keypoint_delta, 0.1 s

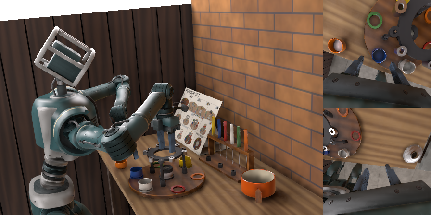R -23 526 1355, -1 100 -1, 65 0 -76, 46. L -189 675 1687, 17 98 7, 50 -3 -87, 74. Base. Camera 803, -2 27 96, 100 8 0

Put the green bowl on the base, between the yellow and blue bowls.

R500500500500500501500500501 L488500553489502498480501493
